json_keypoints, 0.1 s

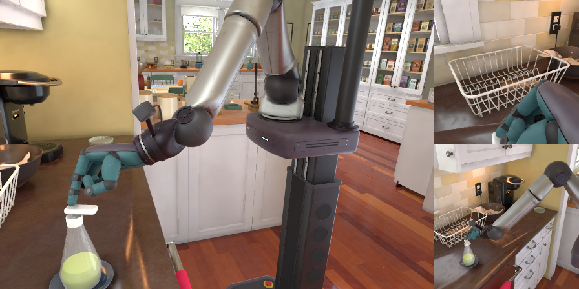R 646 329 173, 59 33 -74, 67 -71 21, 0, tips 21 44 80, 18 48 125, 6 43 74, -10 40 66, -22 38 60. Camera 576 846 429, -32 -90 -31, -94 33 3
{"arm": {"points": [575.6, 289.4, 261.7, 639.2, 336.3, 170.8, 652.5, 322.0, 175.0], "thumb": [21.4, 43.8, 80.3], "index": [17.7, 48.4, 124.8], "middle": [6.0, 43.2, 74.1], "ring": [-10.0, 40.2, 66.5], "little": [-22.4, 38.5, 60.1]}}

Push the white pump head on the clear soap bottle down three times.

{"arm": {"points": [576.7, 290.7, 269.0, 638.9, 337.4, 177.1, 652.4, 323.2, 181.2], "thumb": [21.2, 44.3, 80.3], "index": [16.9, 48.1, 125.1], "middle": [6.0, 43.2, 74.7], "ring": [-9.8, 40.1, 67.1], "little": [-22.4, 38.5, 60.0]}}
